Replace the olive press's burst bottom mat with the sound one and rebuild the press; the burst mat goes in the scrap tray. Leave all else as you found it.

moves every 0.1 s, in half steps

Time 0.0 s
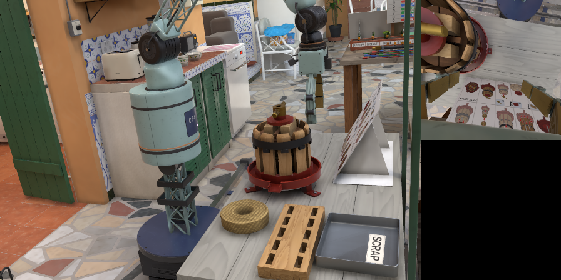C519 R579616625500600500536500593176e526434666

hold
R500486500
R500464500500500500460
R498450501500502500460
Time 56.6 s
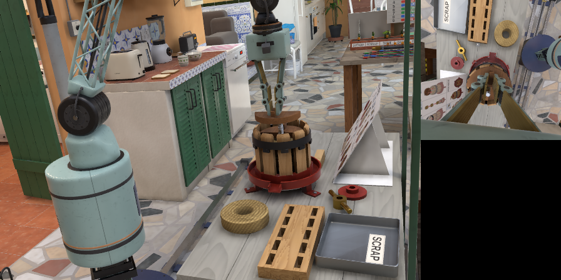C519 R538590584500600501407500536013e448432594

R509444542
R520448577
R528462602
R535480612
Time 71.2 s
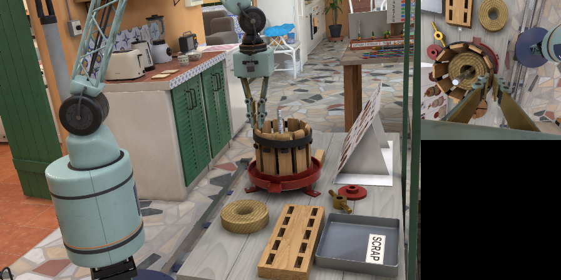C519 R526608605495600502407495536011e452434603

R515498495504500509500
R513496494503500507500
R511486495502500504500
R509474496
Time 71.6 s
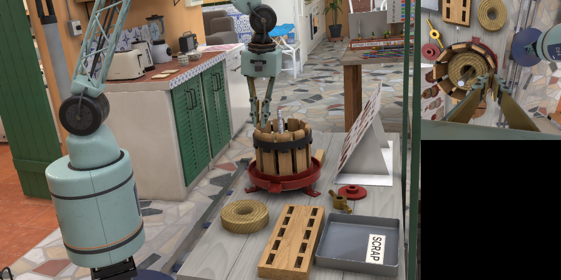C519 R528607605489599504407488536011e457436602

R505464497
R502468499498500496500
R491468504497500493500
R482464508494500487500
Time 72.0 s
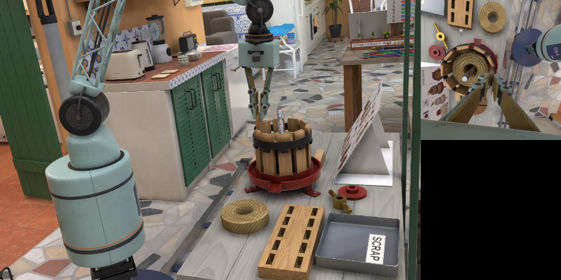C519 R527599605493600503407493536011e450433602

R477466508493500486500
R482472508495500489500
R491486504
R496496502501500502500
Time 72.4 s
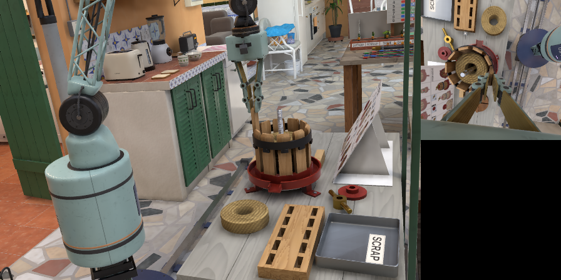C519 R524595606501600499407501536011e438428604

R502502499
hold
hold
R498468501
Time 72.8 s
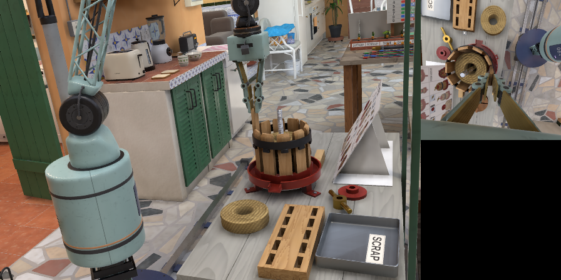C519 R524594606499600500407499536011e439428604

R500436500
R497414499
R500418500500500500500
R495432503
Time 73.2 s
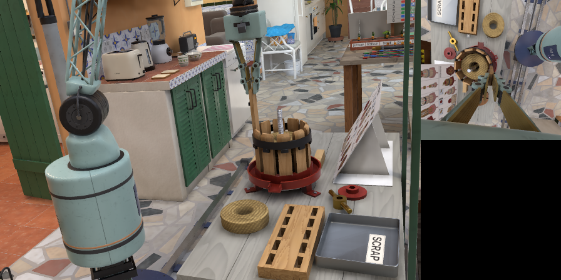C519 R523576606501600500407501536011e427424603

R486454504
R469460499
R454454491502500499500
R455452466503500496500
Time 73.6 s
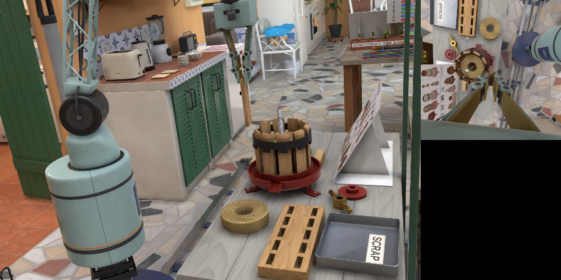C519 R516566605502600500407502536011e416421603

R470456437503500496500
R491468409505500496500
R507480393503502496500
R519496385500502496500
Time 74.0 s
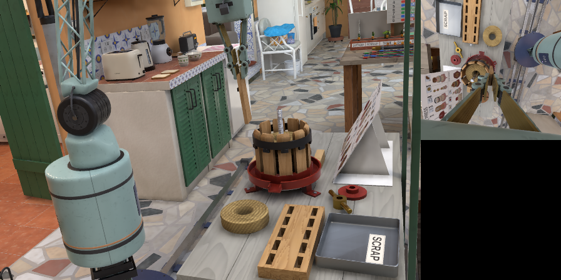C519 R515560584506600506407503537011e406420598

R524510383497500495500
R531524382497500493500
R534538385498502492500
R536554388498502492500
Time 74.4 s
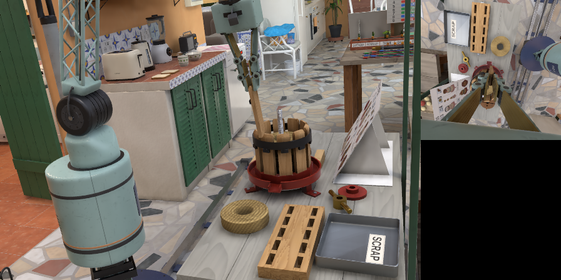C519 R522566559511599510407506537011e416422589

R535566395497502493500
R532582408497502493500
R529596420497502493500
R524606434
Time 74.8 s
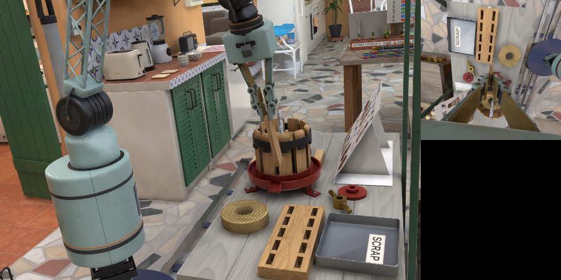C519 R529585540515598511408509538011e432428576

R520614449496500495500
R514612465
R508606479496502497500
R502582490
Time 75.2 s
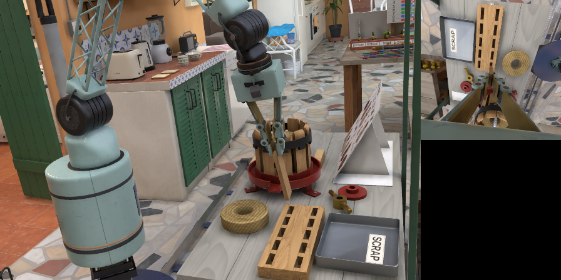C519 R531609533516598511408511538011e448437564

R502558495496500497500
R498530501
R500512500
hold
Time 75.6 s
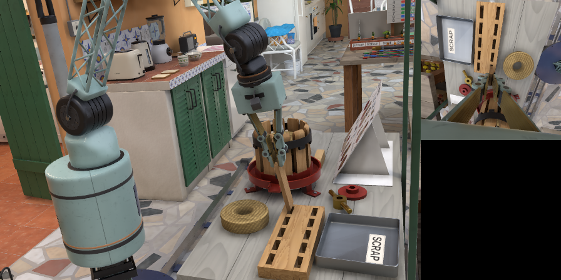C519 R531614533517598510408512538011e452440562

hold
hold
R499506503
R499512503
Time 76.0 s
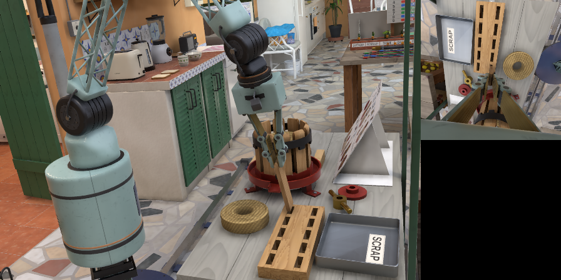C519 R531615533517598510408512538011e453440562

R501512502
R498506501
R496502500
R493500499
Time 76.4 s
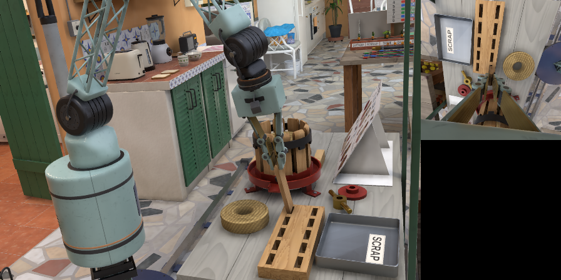C519 R531617533517598510408512538011e454440561

R490502498
R490502498
R501502497501500506500
R513502499499500512500
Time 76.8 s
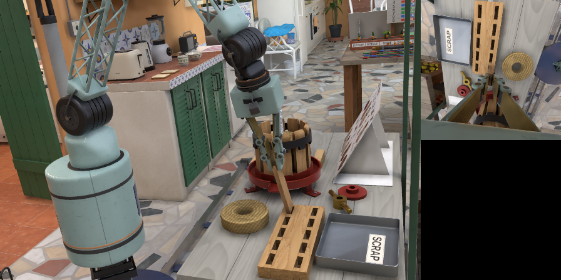C519 R530617533515598510408511538011e453440561

R522504505494498516500
R526506514491498518500
R526510519487500515500
R525514519487500510500
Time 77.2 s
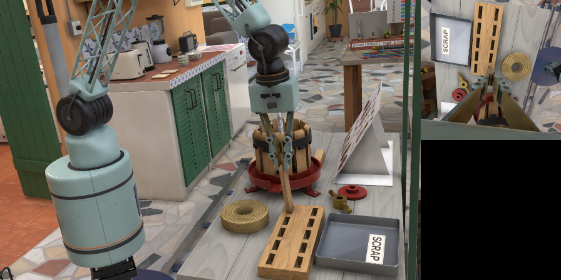C519 R536619536503600503407501537011e462444564

R518518516492500506500
R513522509495500504500
R508516503
R503510501
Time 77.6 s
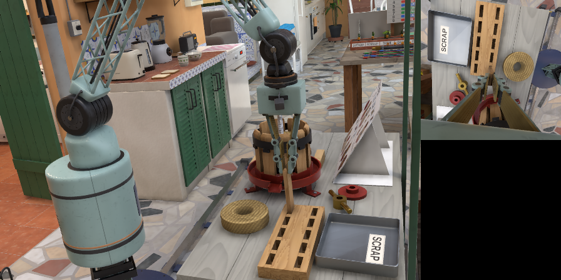C519 R538622537499600500407499536011e468447567

hold
hold
hold
R500500500
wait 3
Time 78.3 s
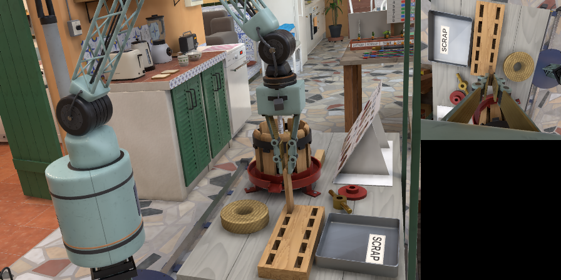C519 R538623537500600500407500536011e468447566

R500500500500500500513
R500502500
hold
hold
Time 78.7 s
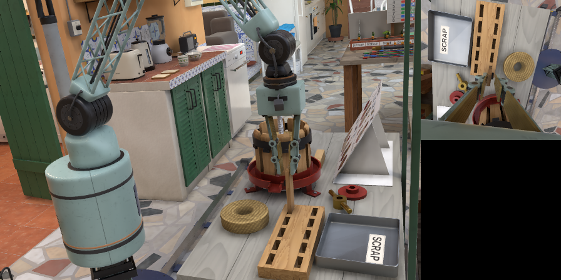C519 R538623537500600500407500536024e468447566

hold
hold
R500498500500500500496
R500478500
